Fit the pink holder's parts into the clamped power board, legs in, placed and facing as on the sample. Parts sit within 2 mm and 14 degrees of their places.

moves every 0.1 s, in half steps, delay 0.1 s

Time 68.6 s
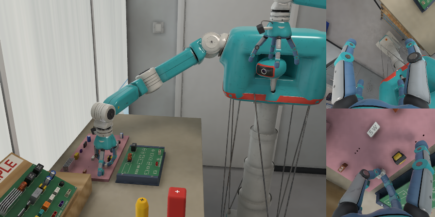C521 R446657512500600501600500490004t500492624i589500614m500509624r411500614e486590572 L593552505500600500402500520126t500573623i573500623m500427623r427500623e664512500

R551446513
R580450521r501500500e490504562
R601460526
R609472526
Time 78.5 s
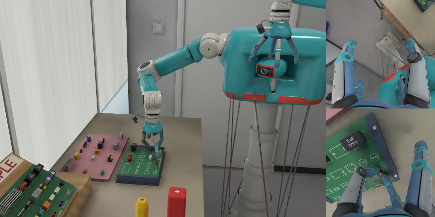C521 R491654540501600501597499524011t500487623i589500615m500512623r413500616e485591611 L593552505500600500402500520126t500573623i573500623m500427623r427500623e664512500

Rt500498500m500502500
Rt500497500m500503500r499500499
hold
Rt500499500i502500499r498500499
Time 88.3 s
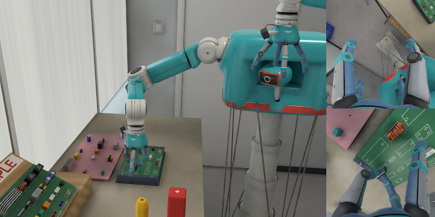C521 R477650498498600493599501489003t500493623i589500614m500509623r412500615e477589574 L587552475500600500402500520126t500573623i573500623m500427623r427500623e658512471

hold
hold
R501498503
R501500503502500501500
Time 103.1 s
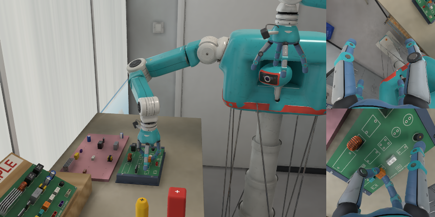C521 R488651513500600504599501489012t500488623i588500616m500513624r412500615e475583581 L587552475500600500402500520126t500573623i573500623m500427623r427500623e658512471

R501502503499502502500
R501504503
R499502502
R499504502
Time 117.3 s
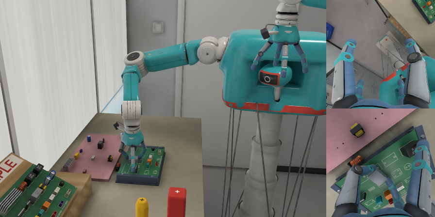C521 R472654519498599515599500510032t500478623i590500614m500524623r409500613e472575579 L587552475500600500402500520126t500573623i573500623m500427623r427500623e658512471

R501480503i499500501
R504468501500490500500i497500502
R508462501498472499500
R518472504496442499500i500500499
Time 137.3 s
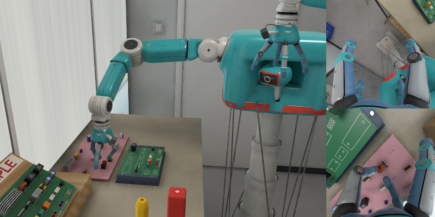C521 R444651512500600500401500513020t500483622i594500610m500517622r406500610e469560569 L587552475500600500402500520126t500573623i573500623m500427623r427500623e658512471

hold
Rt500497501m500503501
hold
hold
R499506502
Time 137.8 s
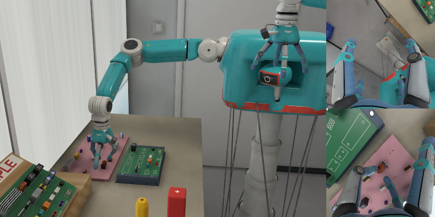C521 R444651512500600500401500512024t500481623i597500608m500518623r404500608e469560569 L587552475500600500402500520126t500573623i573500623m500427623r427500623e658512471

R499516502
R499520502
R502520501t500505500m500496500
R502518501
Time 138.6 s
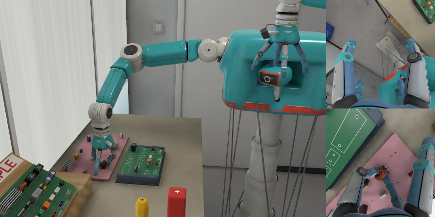C521 R444657512500600500401500513015t500486623i597500608m500515623r404500608e470565568 L587552475500600500402500520126t500573623i573500623m500427623r427500623e658512471

Rt500505500m500495500
Rt500505500m500495500
Rt500500499m500494500
Rt500503498m500496498
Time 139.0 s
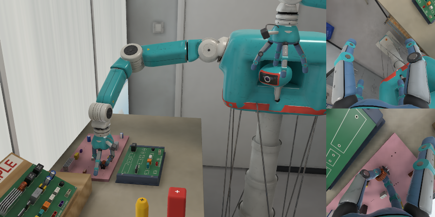C521 R444657512500600500401500513005t500492624i597500608m500510624r404500608e470565568 L587552475500600500402500520126t500573623i573500623m500427623r427500623e658512471

Rt500505497i498500502m500494496r502500502
Ri497500503
Ri496500503m500495497r503500503
R502494501r504500504
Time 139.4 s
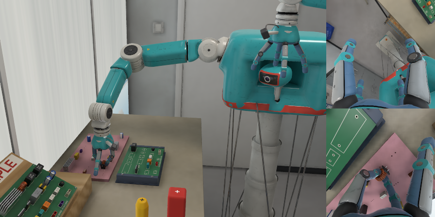C521 R444657512500600500401500513003t500492623i595500609m500509623r405500609e470565568 L587552475500600500402500520126t500573623i573500623m500427623r427500623e658512471

R502484501i498500502r505500504
R509472503500506500500i496500503r503500503
R527462507498518499500
R552460514496536501500i498500501r501500501
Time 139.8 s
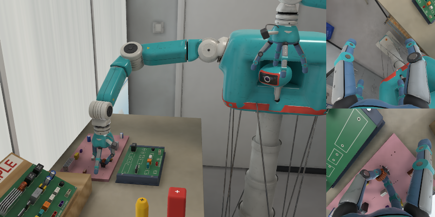C521 R445655512500600500401500515003t500493623i592500612m500509623r409500613e469563569 L587552475500600500402500520126t500573623i573500623m500427623r427500623e658512471

R582466519495556503500i498500501
R602476524495568503500r499500499
R604486523495572503500
R600490521495570503500
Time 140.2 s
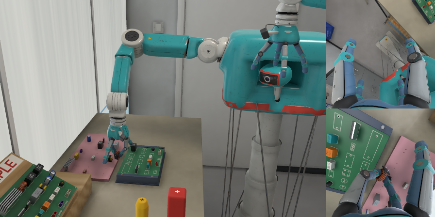C521 R461648516497600497413499550003t500493623i588500615m500509623r410500614e470550574 L587552476500600500402500520126t500573623i573500623m500427623r427500623e658512471

R598494523497570503500
R599498521497570503500
R602504522499572504500
R610508525498576506500e496578505 Le500500500
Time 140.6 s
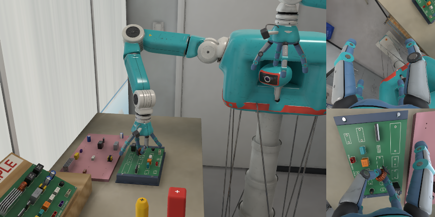C521 R482647520492600496450499586003t500493623i588500615m500509623r411500615e470547575 L587552475500600500402500520126t500573623i573500623m500427623r427500623e658512471

R606516523498576506500e504606501
R588524519500564506500e510614497
R563530513501546504500e513596492
R532532506499524502500
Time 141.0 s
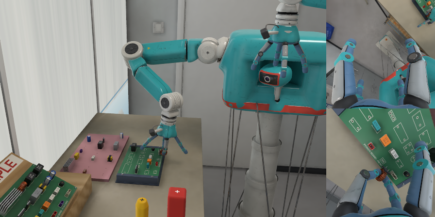C521 R504651524487599500500500600003t500493623i588500615m500509623r411500615e470567575 L587552476500600500402500520126t500573623i573500623m500427623r427500623e658512471

R510526501
R501514503
hold
hold
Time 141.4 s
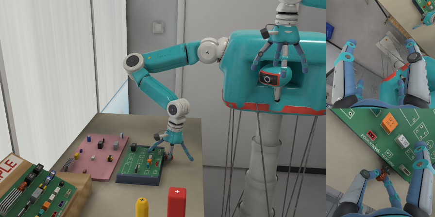C521 R508657525486599501510500599003t500493623i588500615m500509623r411500615e472576575 L587552475500600500402500520126t500573623i573500623m500427623r427500623e658512471

hold
hold
R497506501502500501500
R496516501
R496514501
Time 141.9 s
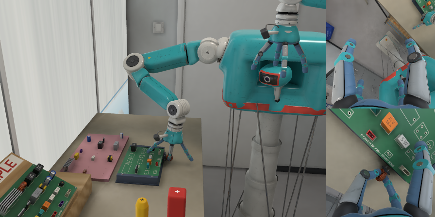C521 R508657525486599502510500599003t500493623i588500615m500509623r411500615e472577575 L587552475500600500402500520126t500573623i573500623m500427623r427500623e658512471

R495504503
R493498502
R493498502
R495496503
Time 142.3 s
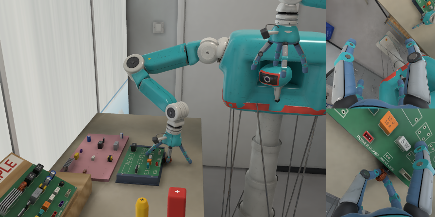C521 R507660525485599502510499599003t500493623i588500615m500509623r411500614e473577575 L587552475500600500402500520126t500573623i573500623m500427623r427500623e658512471

R497492501
R502490501
R502488501
R502486501
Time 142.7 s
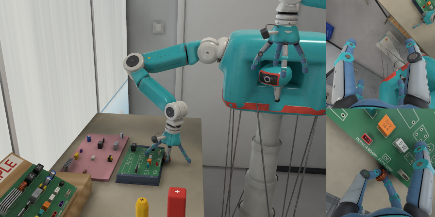C521 R506659525486599502510499599003t500493623i588500615m500509623r411500614e472576575 L587552475500600500402500520126t500573623i573500623m500427623r427500623e658512471

R502484501
R500484500
R498486499
R497486501
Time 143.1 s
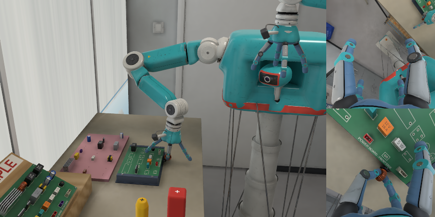C521 R506657525486599502510499599003t500493623i588500615m500509623r410500614e472574575 L587552475500600500402500520126t500573623i573500623m500427623r427500623e658512471

R497486503
R495486503
R493486502
R493488502
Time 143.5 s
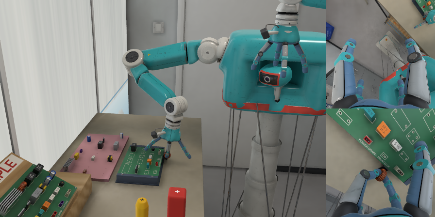C521 R506655525486599502510499599003t500493623i588500615m500509623r410500614e471572575 L587552475500600500402500520126t500573623i573500623m500427623r427500623e658512471

R493490502
R491490501
R489490501
R497492501t500503499m500493497
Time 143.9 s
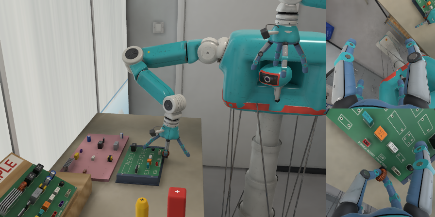C521 R504652525486599502510499599003t500493623i588500615m500509623r410500614e471569576 L587552475500600500402500520126t500573623i573500623m500427623r427500623e658512471

R504492501
R506494502
hold
hold
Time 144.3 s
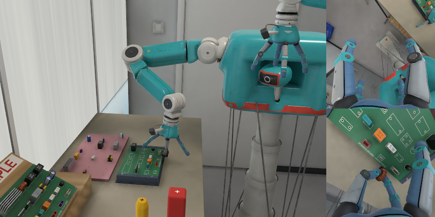C521 R504651525485599502510499599003t500492624i588500615m500509624r410500614e471568575 L587552475500600500402500520126t500573623i573500623m500427623r427500623e658512471

hold
R500488500500502500500
R496480499500506500500
R480478495500524500500
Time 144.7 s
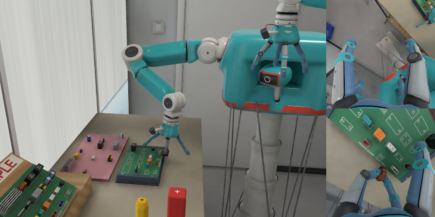C521 R504650525486599502512499599003t500492624i588500615m500509624r410500614e470567575 L587552475500600500402500520126t500573623i573500623m500427623r427500623e658512471

R463478492502546501500
R447482488503566499500
R433486486501584498500
R425490483501594498500
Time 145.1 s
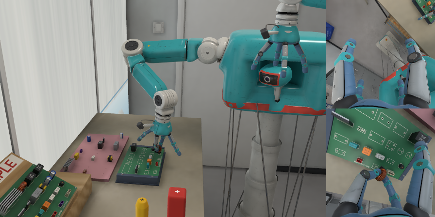C521 R495646523488599509549498587003t500492624i588500615m500509624r410500614e470562576 L587552475500600500402500520126t500573623i573500623m500427623r427500623e658512471

R422494482501598498500
R422498482500596500500
R425500483500590500500
R435506486500580500500
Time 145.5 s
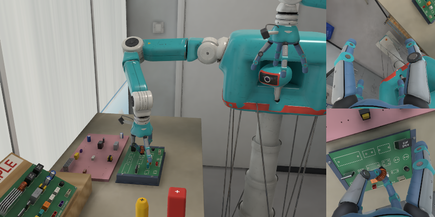C521 R478646520498599514594498533003t500492624i588500615m500509624r410500614e470559576 L587552475500600500402500520126t500573623i573500623m500427623r427500623e658512471

R449510489498566499500
R468516495498542499500
R484518499500520500500
R494510500
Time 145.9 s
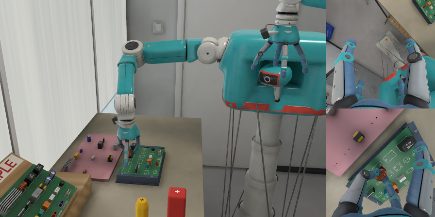C521 R469649518504599513600497491003t500492624i588500615m500509624r410500614e470563576 L587552475500600500402500520126t500573623i573500623m500427623r427500623e658512471

R498502499499502502500
hold
hold
R501498503
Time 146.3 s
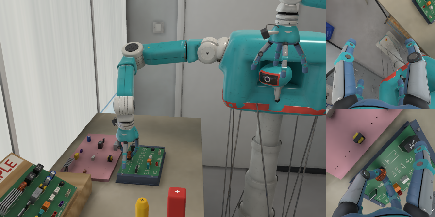C521 R468650517504599512599497489003t500492624i588500615m500509624r410500614e470564576 L587552475500600500402500520126t500573623i573500623m500427623r427500623e658512471

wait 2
R501498503501500498500
R501500503
R499502502
R499504502
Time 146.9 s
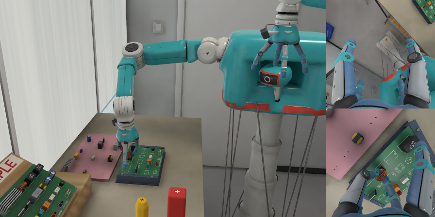C521 R468650518505599513599497489003t500492624i588500615m500509624r410500614e470565576 L587552475500600500402500520126t500573623i573500623m500427623r427500623e658512471

R501504503
R502506501
hold
hold
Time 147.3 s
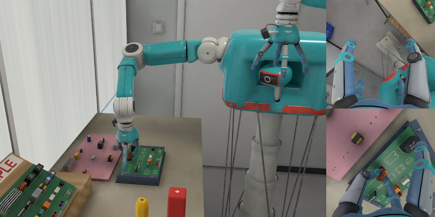C521 R468651518505599513599497489003t500493624i588500615m500508623r410500614e470566576 L587552476500600500402500520126t500573623i573500623m500427623r427500623e658512471

hold
hold
hold
hold
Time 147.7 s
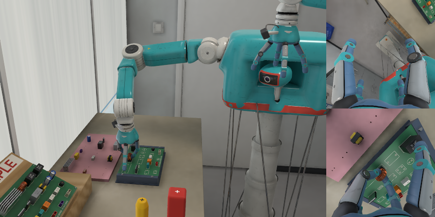C521 R468652518505599513599497489003t500492624i588500615m500508623r410500614e470566576 L587552475500600500402500520126t500573623i573500623m500427623r427500623e658512471

R499500502498500499500m500496498r499500499
Rt500501499m500499499
R501500503t500499500m500501500r499500500
Rt500497500m500502500r499500499
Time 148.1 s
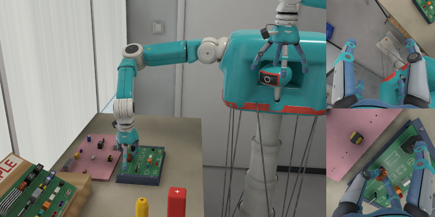C521 R468652518505599512599496489003t500492624i588500615m500509624r411500614e470566576 L587552475500600500402500520126t500573623i573500623m500427623r427500623e658512471

Rt500496500m500503500
Rt500495500m500504500
Rt500492500i504500497m500507500r497500497
Rt500494500i506500496m500505500r495500496
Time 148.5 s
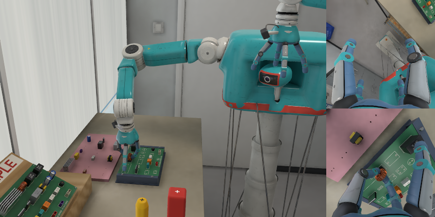C521 R468653518505599512599496489008t500489624i588500615m500511624r410500614e470566576 L587552475500600500402500520126t500573623i573500623m500427623r427500623e658512471

Rt500497500i506500496r495500496
Ri505500496r496500497
R499492502498498499500t500495500m500506500
R498480506498492499500t500489500m500512500r499500499
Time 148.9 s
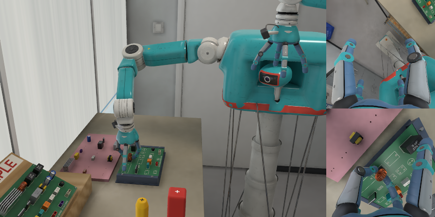C521 R468653518505599512599496489020t500483624i595500610m500516623r405500610e470566576 L587552475500600500402500520126t500573623i573500623m500427623r427500623e658512471

R492470518497478501500i502500498
R480472540495450503500
R470480557492424499500r498500498
R464486570490408499500
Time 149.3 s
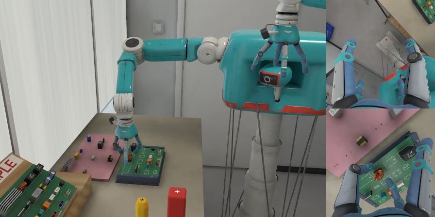C521 R466648522502599510600497509041t500473624i595500610m500527623r406500610e470558579 L587552475500600500402500520126t500573623i573500623m500427623r427500623e658512471

R462490574490402499500
R465496566492410497500
R468498557493420496500
R469500555493424496500
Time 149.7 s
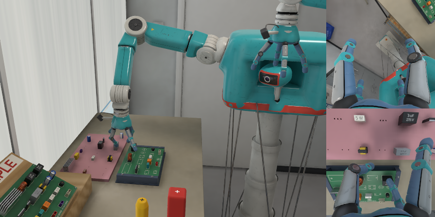C521 R458647537499600504571498570043t500472624i595500610m500528624r405500610e473537579 L587552476500600500402500520126t500573623i573500623m500427623r427500623e658512471

R469506555495424496500
R469510553496428494500
R479516537497448495500
R489520521499470497500
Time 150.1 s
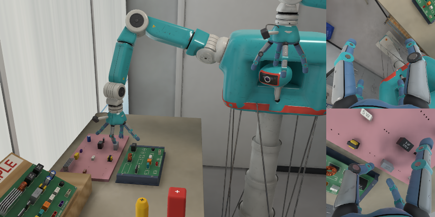C521 R453648547501600501530499596043t500472624i595500610m500528624r405500610e474531575 L587552475500600500402500520126t500573623i573500623m500427623r427500623e658512471

R497514509500486500500
hold
hold
hold
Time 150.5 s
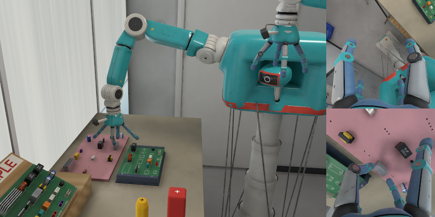C521 R450651551503600501509499600043t500472624i595500610m500528624r405500610e473535578 L587552475500600500402500520126t500573623i573500623m500427623r427500623e658512471

hold
R500506500
R500514500t500506500i502500498m500495500r498500498
R500516500m500494500
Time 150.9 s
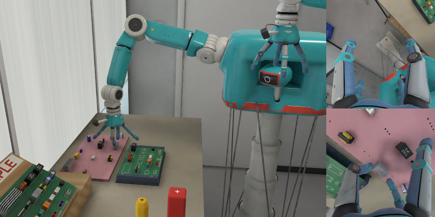C521 R450653551503600501509499600043t500472624i595500610m500528624r405500610e473536579 L587552475500600500402500520126t500573623i573500623m500427623r427500623e658512471

R500512500498498499500t500506500m500494500
R502506501t500506499m500494499
R501502503500500500500t500503498i502500498m500496498
Rt500504498i500500499m500494497r501500500
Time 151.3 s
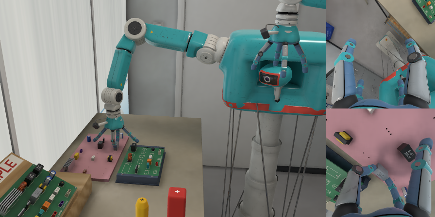C521 R450655551503600500509500600033t500478624i594500610m500524624r406500610e472540581 L587552475500600500402500520126t500573623i573500623m500427623r427500623e658512471

R499500502i499500501r501500501
Ri499500501m500495499r501500501
Rm500495499
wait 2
R500490500
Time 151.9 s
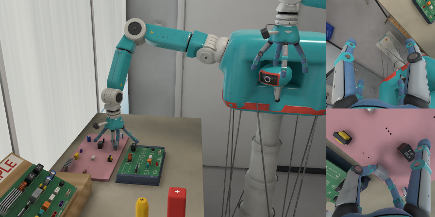C521 R450655551503600500509499600032t500478623i592500612m500524623r408500612e472541582 L587552475500600500402500520126t500573623i573500623m500427623r427500623e658512471

R503478499t500503499i499500500r501500501
R510466489
R524458474
R541454453i497500502
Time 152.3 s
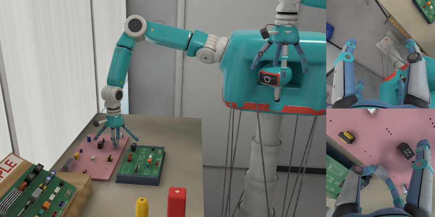C521 R451651550503600500509500600033t500478623i591500613m500524623r408500612e473536578 L587552476500600500402500520126t500573623i573500623m500427623r427500623e658512471

R558456435
R566462423
R572470419499502497500
R574482417e480580552
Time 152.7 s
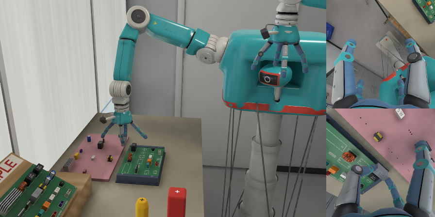C521 R462643536503600500509499600033t500478623i589500614m500524623r408500613e475528572 L587552475500600500402500520126t500573623i573500623m500427623r427500623e658512471

R566492423e474632565
R547510436
R537528453
R523534476
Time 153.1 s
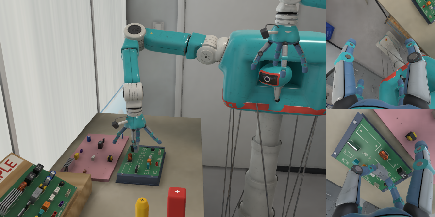C521 R476642520504600499510500599033t500478623i588500615m500524623r408500613e471549581 L587552476500600500402500520126t500573623i573500623m500427623r427500623e658512471

R508528494
R501516503
hold
hold
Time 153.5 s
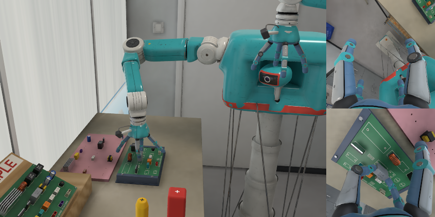C521 R479648516504600500510500599033t500478623i588500615m500524623r408500613e471561580 L587552476500600500402500520126t500573623i573500623m500427623r427500623e658512471

hold
hold
hold
R500498500499500502500
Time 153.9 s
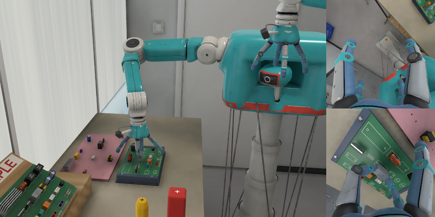C521 R479648516504600500510500599033t500478623i588500615m500524623r408500613e471560580 L587552475500600500402500520126t500573623i573500623m500427623r427500623e658512471

R501500498501500503500
R501502498
R500504500
R499504502
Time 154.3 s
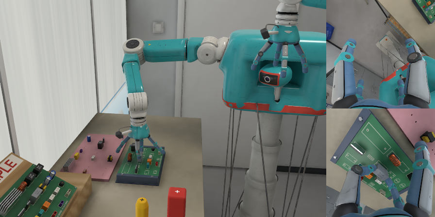C521 R479649516502600500510499599033t500478623i588500615m500524623r408500613e471562580 L587552475500600500402500520126t500573623i573500623m500427623r427500623e658512471

R500504500
R500502500
hold
hold
